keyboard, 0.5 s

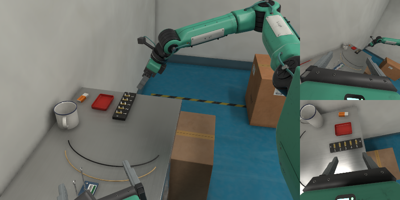R -28 630 1010, -48 87 10, 22 1 98, 80. L -98 430 346, -33 19 92, 93 -12 36, 110. Camera 759, 0 59 81, 100 0 0

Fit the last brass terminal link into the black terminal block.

R> d10 r8 s8
